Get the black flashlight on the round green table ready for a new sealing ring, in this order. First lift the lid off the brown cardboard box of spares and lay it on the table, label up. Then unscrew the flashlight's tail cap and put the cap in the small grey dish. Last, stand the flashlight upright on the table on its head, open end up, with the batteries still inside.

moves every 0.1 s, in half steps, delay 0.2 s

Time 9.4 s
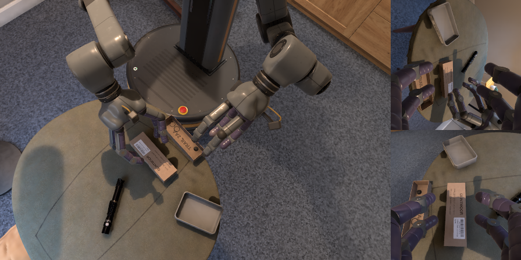C566 R487698322550576458429508430066t522457676i522542676m478543676r478457676e438679453 L527679319447571454450430450083t522556676i522454676m478454676r478546676e585697430

R456484514499486460500 L419532472552430517500t500488500i500505500m500505500r500495500e414516432
R456484514499486460500 L415534471549424515500t500488500i500504500m500504500r500496500e400510439
R457484516499484460500 L412532470547420514500t500496500e390504448
R457484516501484460500 L414532470544420513500t500494498i500513497m500513497r500487497e398494452
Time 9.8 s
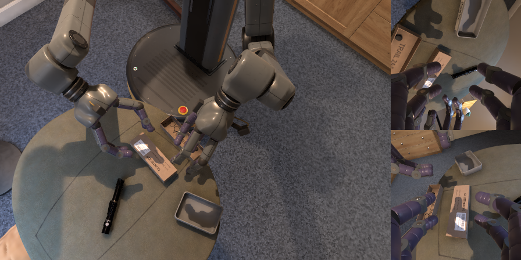C566 R479693326573558463441526424066t522457676i522542676m478543676r478457676e435680456 L510687313458582461495455411057t522543676i522466676m478466676r478534676e570701414

R460486513501486464500 L424528473537428509500t500496500i500501500m500501500r500499500e449486443
R468488511501488470500 L436526477532436506500t500494499i500506498m500506498r500494498e499478433
R472488511501488472500 L442526477527436506500t500498501i500495501m500495501r500505501e512474429
R470488512501488470500 L439526476525434506500t500499500e504470429
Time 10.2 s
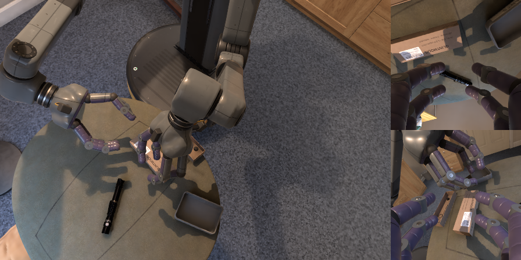C566 R470689330590533472460541418066t522457676i522542676m478543676r478458676e434678453 L492694306471590468552487415041t522534675i522474675m478474675r478526675e550700402

R466490511501488470500 L436528477525434504500e492466431
R470488510499488473500 L438526478522436503500e484466438
R475488508500488475500 L445524480518442503500e480468446
R484492508501492483500 L464516487511460503500e484478465
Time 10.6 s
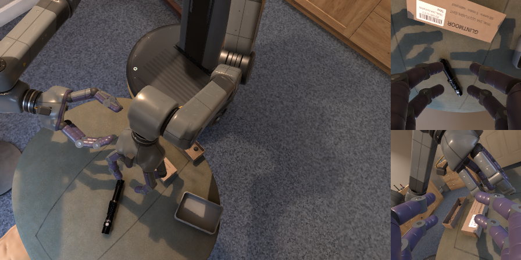C566 R463685332597512481477548415066t522457676i522542676m478543676r478458676e433672448 L479700301482595476587504451043t522532676i522469676m478469676r478531676e550693386

L485504494e496490489
L498498501
L501498502499500503500
hold
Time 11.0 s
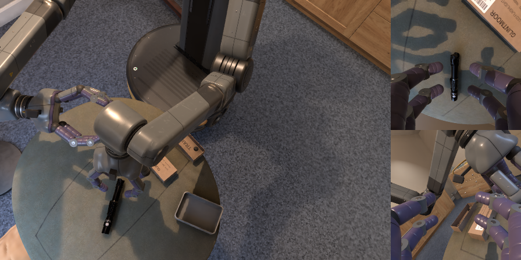C566 R460683334599500486488550414066t522457676i522542676m478543676r478458676e432666444 L470704298489597480598507480043t522532676i522469676m478469676r478531676e547688378

hold
hold
L495510497509502495500i500501500m500501500r500499500e497486480
L491520492518502490500t500496499i500506499m500506499r500494499e494470458
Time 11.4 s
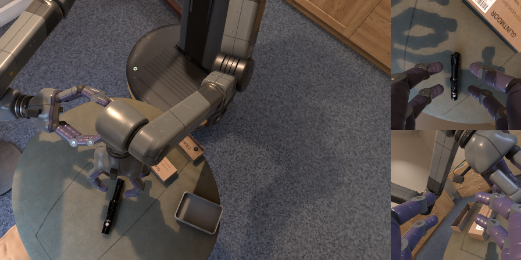C566 R460683334599500486488550414066t522457676i522542676m478543676r478458676e432666444 L470704298488597479598508480043t522532676i522469676m478469676r478531676e547688378

L489532485523500486500t500498500i500501500m500501500r500499500e483458449
L488540483527500485500t500496500i500506499m500506499r500494499e475454449
L492540488520500489500t500500501i500498501m500498501r500502501e487464462
L498536494509500495500e506480479
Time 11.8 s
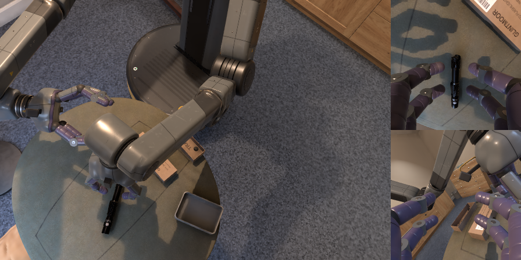C566 R460683334599500486488550414066t522457676i522542676m478543676r478458676e432667444 L469708297495599491598503480038t522529675i522472675m478472675r478528675e545682371

L502530499e514492491
L502524499t500501500i500499500m500499500e514498497
L498514501e508500499
hold
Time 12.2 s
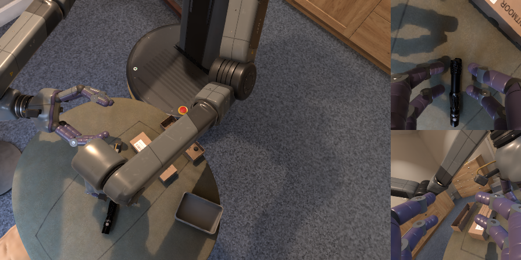C566 R460683334599500486488550414066t522457676i522542676m478543676r478458676e432667444 L468716295501600500598500480039t522529676i522471676m478471676r478529676e544676365

L500506500m500499500
Li500499500
Lt500496500i500504500m500504500r500496500
Lt500495500r500495500
Lt500495500m500505500
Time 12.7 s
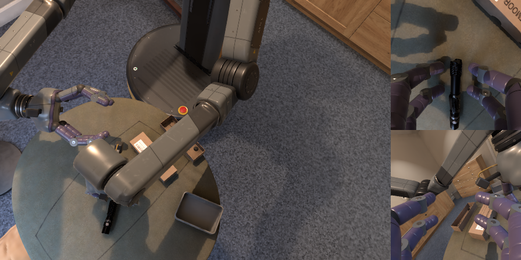C566 R460683334599500486488550414066t522457676i522542676m478543676r478458676e432666444 L468717295500600500598500480038t522529676i522471676m478471676r478530676e545676364

Lt500495500i500505500m500505500r500495500
Lt500495500m500505500r500495500
Lt500495500i500505500m500505500r500495500
Lt500495500i500505500m500505500r500495500
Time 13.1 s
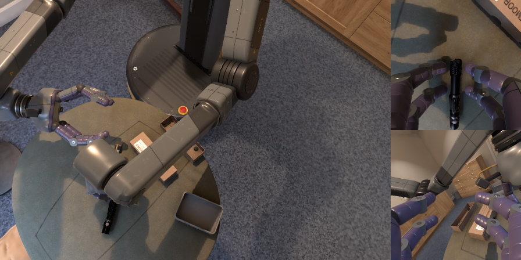C566 R460683334599500486488550414066t522457676i522542676m478543676r478458676e432666444 L468717295500600500598500480028t522523676i522476676m478477676r478526676e545676364

Lt500495500m500505500r500495500
Lt500495500i500505500m500505500r500495500
Lt500494500i500501500m500505500r500495500
Lt500499499m500499500r500495500
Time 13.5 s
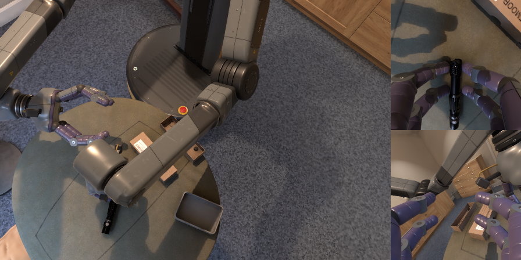C566 R460683334599500486488550414066t522457676i522542676m478543676r478458676e432666444 L468717295500600500598500480019t522519676i522481676m478482676r478520676e545676364

Lt500500499i500499500m500499500r500495500
Lt500489495i500516494m500515494r500487494
Lt500478491i500529487m500529487r500474487
Lt500472487i500539479m500539479r500464480
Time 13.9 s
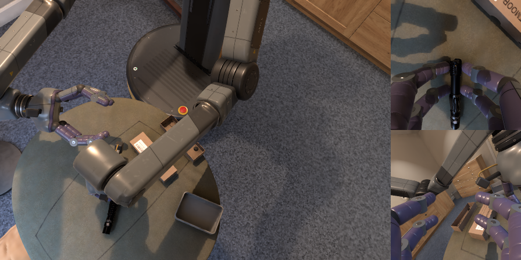C566 R460683334599500486488550414066t522457676i522542676m478543676r478458676e432666444 L468717295500600500598500480018t522518676i522480676m478482676r478517676e545676364

Lm500538479
hold
hold
Rt500509500i500492500m500492500r500508500 L501486502e508492491
R500500500499500498500t500502500i500498500m500498500r500502500 L503462501498502501500e518478479
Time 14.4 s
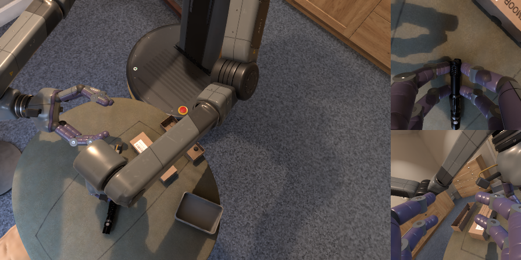C566 R460683334599500486488550414066t522457676i522542676m478543676r478458676e432666444 L468718295500600500598500480014t522515675i522482675m478485675r478515675e545676364

Rt500506499i500491499m500491499r500509499 L509430497496520508500e544464467
R499498503t500506500i500495500m500495500r500505500 L518412498494542515500e568454463
Rt500505500m500495500 L531414498488566521500e587464475
R500498500497500499500t500505500i500496500m500496500r500504500 L537426498483586525500e596478496
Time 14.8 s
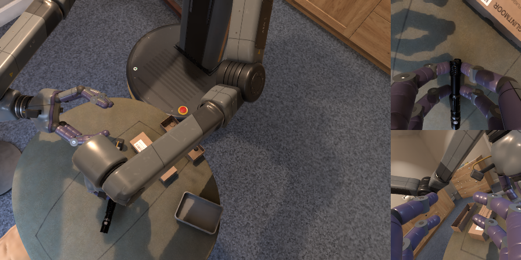C566 R460683334599499486489550414057t522462676i522538676m478538676r478462676e432666443 L469710295498600499596501474014t522515675i522482675m478485675r478515675e550672360

R500500500t500504499i500494499m500494499r500506499 L539438502475596525500e598486510
Rt500509498i500487497m500487497r500513497 L537444503468596525500e598484516
R499500503499502498500t500502500i500498500m500498500r500502500 L534450506465592522500e594486522
Rt500498501i500503501m500503501r500497501 L530452507460588520500e585486527
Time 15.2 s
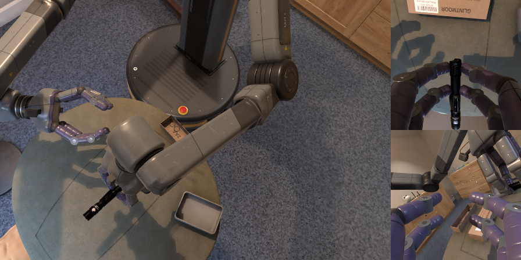C566 R460683334599498486489549414043t522469676i522531676m478532676r478469676e432666443 L476693295479597492563507423014t522515675i522482675m478485675r478515675e571666358

R498500501 L525456511455582517500e578488533
R498498501497500499500m500503501 L519460513453578516500e570494538
L516466516448576515500e561502543
L511468520446572514500e551510546
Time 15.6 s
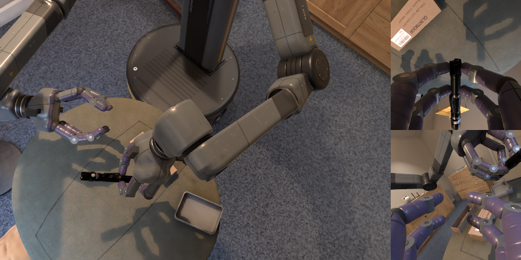C566 R459683334599497486489549414040t522470676i522529675m478530676r478470675e432667444 L481683296457589485501483401014t522515675i522482675m478485675r478515675e590662364

R500500500500502500500 L506472523442566511500e540520550
L502476527440562509500e530528553
R498498501497500499500 L499478530437562508500e523534558
L496480533433558507500
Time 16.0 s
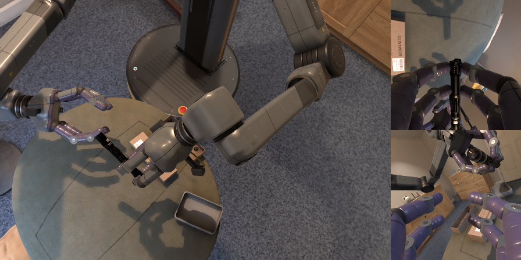C566 R459683334599497485489549413041t522470676i522530676m478531676r478470676e432667444 L483675300439576479455444430014t522515675i522482675m478485675r478515675e601664374

L491482537429554507500e522528560
R498500501499502498500 L488486540428550505500e524522559
L484488541428546505500e523514558
L482490540426540506500e528504554
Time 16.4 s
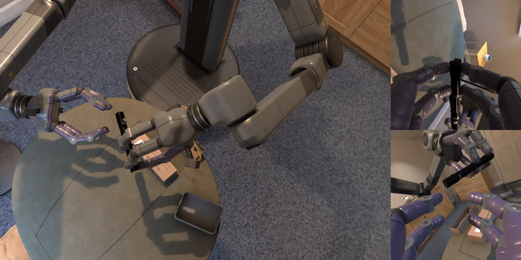C566 R459683334599496485489548413041t522470676i522530676m478531676r478470676e432667444 L482670307425560474440421491013t522515675i522482675m478485675r478515675e606671387

L482492542428536505500e520512554
R501500502497500499500 L480492542429532502500e509518554
L475496544432526504500e504516551
L472502543440522503500
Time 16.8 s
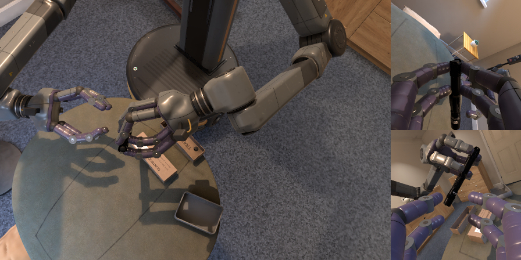C566 R459683334599495484489548413041t522470676i522530676m478531676r478470676e432667444 L478667316414543471448432552014t522515675i522482675m478485675r478515675e612673399

L480502530463514502500
L492500513485504501500
L499500503
hold
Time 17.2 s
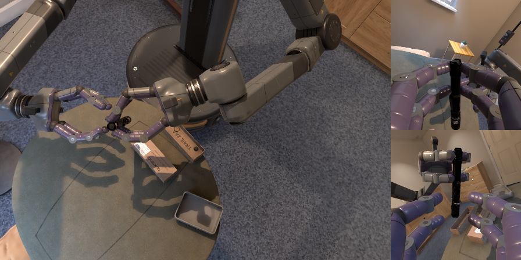C566 R459683334599494485489547412041t522470676i522530676m478531676r478470676e432667444 L472666324409529470460461583014t522515675i522482675m478485675r478515675e612677408

hold
R512498498
R526496496
R540496493
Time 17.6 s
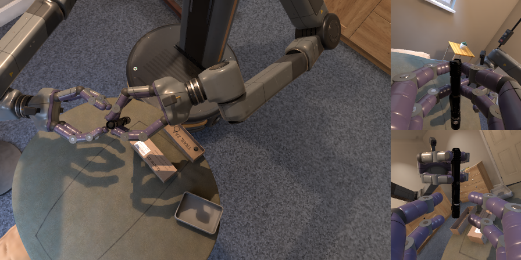C566 R459683334599495485489547412041t522470676i522530676m478531676r478470676e432667444 L472667325409528469460462584014t522515675i522482675m478485675r478515675e612677409

R546496493502500499500
R540496493
R530498494e505508509
R516498499e496506508
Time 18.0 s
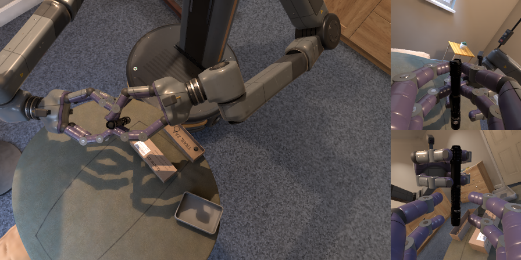C566 R467682333599495485489547413041t522470676i522530676m478531676r478470676e436670445 L472667325409528469460462584014t522515675i522482675m478485675r478515675e612677409

hold
R500500500
hold
hold
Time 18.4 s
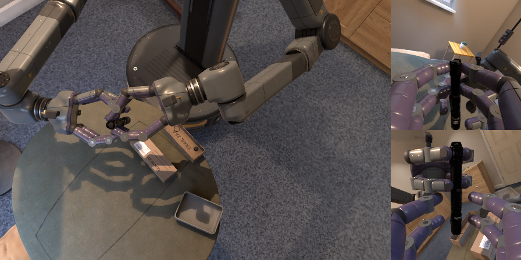C566 R471682332599495485489548413041t522470676i522530676m478531676r478470676e436672446 L472667325409528469460462584014t522515675i522482675m478485675r478515675e612677409

Rt500504500i500497500m500496500r500504500
Rt500505500i500496500m500495500
Rt500505500i500496500m500495500r500504500
R500500500501500502500t500505500i500496500m500495500r500504500
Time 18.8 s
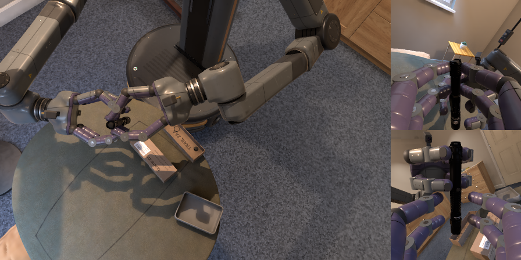C566 R471682332599494485489547413036t522473676i522528676m478528676r478472676e436672446 L472667325409528469460462584014t522515675i522482675m478485675r478515675e612677409

Rt500505500i500496500m500495500r500504500
Rt500505500i500496500m500495500r500504500
Rt500505500i500496500m500495500r500504500
Rt500505500i500496500m500495500r500504500
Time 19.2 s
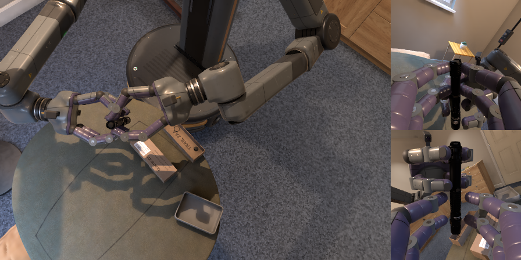C566 R471682332599495485489548413027t522478676i522524676m478523676r478476676e436672446 L472667325409528469460462584014t522515675i522482675m478485675r478515675e612677409

Rt500505500i500496500m500495500r500504500
Rt500501500i500496500m500495500r500504500
Ri500496500m500500499r500499500
Rt500499499i500496500m500500499r500499500
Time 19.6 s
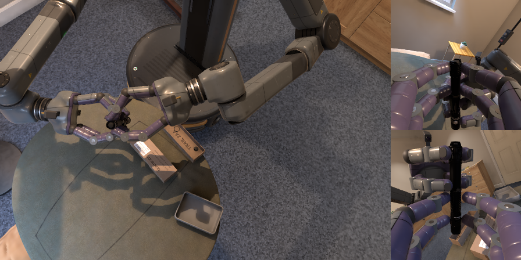C566 R471682332599495485489548413017t522483676i522519676m478519677r478480676e436672446 L472667325409528469460462584014t522515675i522482675m478485675r478515675e612677409

Ri500496500
Rt500507497i500493497m500490497r500509497
Rt500517494i500480491m500476491r500523491
Rt500526488i500468482m500465482r500535482
Rt500527487i500465481m500463480r500537481
Ri500465481
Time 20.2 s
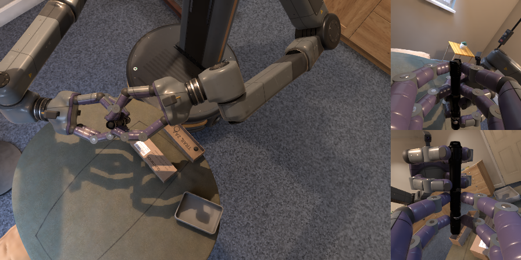C566 R471682332599495485489548413012t522484675i522516675m478516675r478481675e436672446 L472667325409528469460462583014t522515675i522482675m478485675r478515675e612677409

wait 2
Rm500463480 Lt500487495i500521492m500520492r500481492
Lt501500500i500501500m500501500r500499500
Lt500501500i500499500m500499500r500501500
Lt500502500i500498500m500498500r500502500
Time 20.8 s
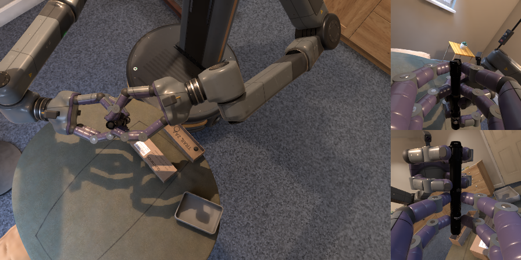C566 R471682332599495484488547413011t522485675i522516675m478516675r478482675e436672446 L472667325409528469460462583014t522516676i522482676m478484675r478516675e612677409

Lt500503499i500497499m500497499r500503499
Lt500508500i500493500m500492500r500508500
Lt500512500i500487500m500487500r500512500
Li500491500m500489500
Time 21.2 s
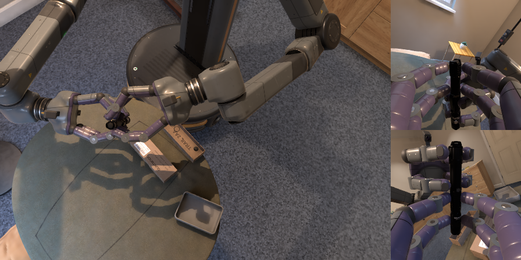C566 R471682332599495484489548413011t522485675i522516675m478516675r478482675e436672446 L472667325409528469460462583022t522519676i522479676m478481675r478519675e612677409

Li500496500m500494500
hold
hold
hold
hold
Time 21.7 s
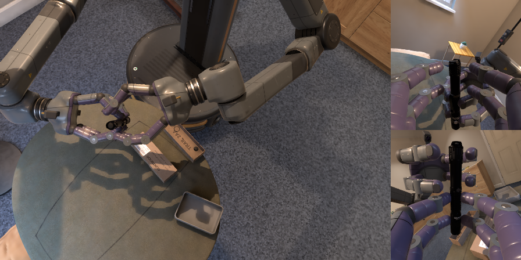C566 R471682332599495485489548413011t522485675i522516675m478516675r478482675e436672446 L472667325409528469460462584042t522531676i522469676m478470676r478530676e612677409

hold
L506490498
L518472496
L529458492491504492500
L540450489473508477500
R497504492489504506500 L539466489455514458500
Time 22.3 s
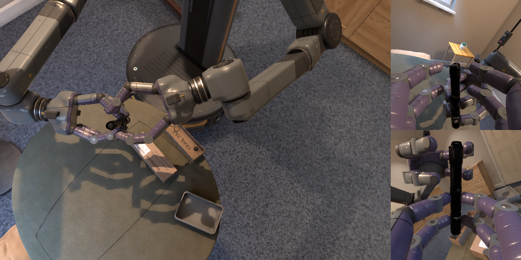C566 R471682332599495485489548413011t522485675i522516675m478516675r478482675e436672446 L475663324409529469460463584042t522531676i522469676m478470676r478530676e612676409

R493512479472508518500 L527500493436524441500
R491522465454510532500 L519522494429534431500
R487532454437512546500 L515528493430540428500
R485538448431510552500 L513530494436546427500
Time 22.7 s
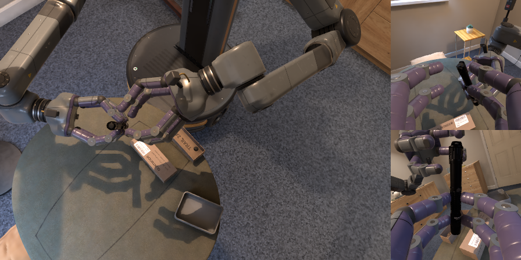C566 R470684329598502481481533407011t522485675i522516675m478516675r478482675e436671445 L482660322418547467469513594042t522531676i522469676m478470676r478530676e618666401

R484536446430506557500 L513530496441552425500
R487532449438502554500 L513528496451552430500
R488526458451498548500 L509524497464546442500
R491518473467498534500 L506514498477530463500
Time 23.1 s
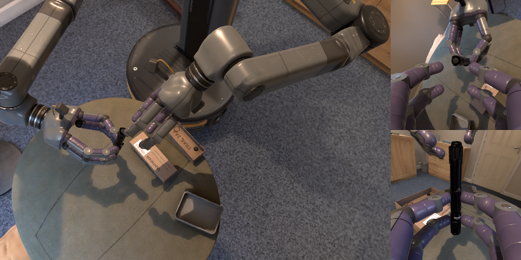C566 R467693317591526469476474407011t522485675i522516675m478516675r478482675e435667442 L486667320440571465525559577042t522531676i522469676m478470676r478530676e622647385

R496508489486500515500 L504506499491512484500
hold
Rt500524488i500464480m500463479
hold
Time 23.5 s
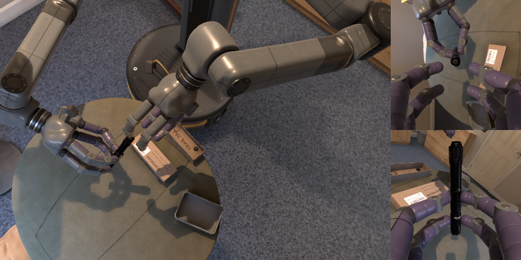C566 R465697312585537463484451414011t522485675i522516675m478516675r478482675e435665441 L488670320450579464552560561042t522531676i522469676m478470676r478530676e620637377

hold
L490508495494510496500t500499500i500501500m500501500r500499500
L481518487489520493500t500493499i500510498m500510498r500490498
L477526482489522493500t500497500i500503500m500503500r500497500
L477530482491518492500t500494498i500508498m500508498r500492498
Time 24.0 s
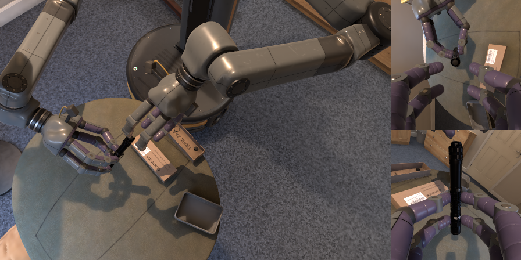C566 R465697312585537463484451414011t522485675i522516675m478516675r478482675e435666441 L487671319450579464554560559042t522530676i522470676m478470676r478530676e619635375

L483526487t500487496i500518494m500518494r500482494
L487518494t500501501i500498501m500498501r500502501
L495510497
Lt500508503i500489504
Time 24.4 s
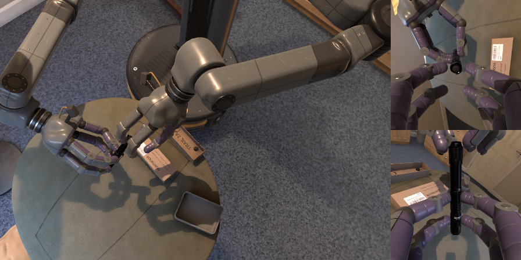C566 R465697312585537463484452414011t522485675i522516675m478516675r478482675e435666441 L482677316450580466564560547022t522522674i522480673m478481673r478520673e617628370

L500500500t500503500i500495501
Li500499500
hold
Lt500499500
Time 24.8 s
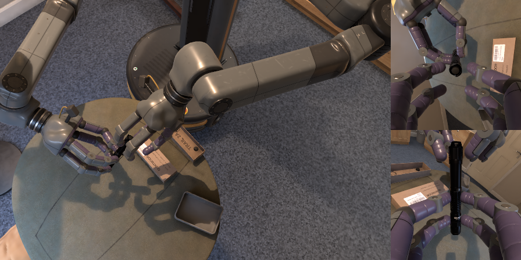C566 R465697312585537463484452414011t522485675i522516675m478516675r478482675e435666441 L482679315450580466564561548035t522527676i522473676m478474676r478526676e616627369

L499498503
L499496503
hold
hold
L500500500
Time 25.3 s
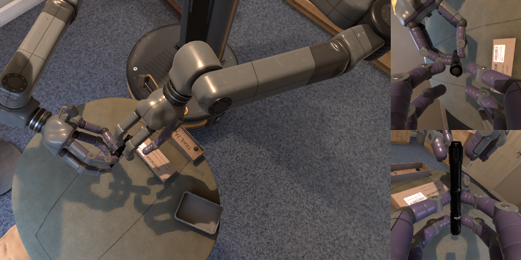C566 R465697312585537463484452414011t522485675i522516675m478516675r478482675e435666441 L482678315450580466564561548034t522526676i522473676m478474676r478527676e616627369

hold
Lt500496500i500505500m500505500r500496500
hold
Lt500496500i500505500r500495500
Lt500496500i500505500m500505500r500495500
Lt500496500i500505500m500505500r500496500
Lt500496500i500505500m500505500r500495500
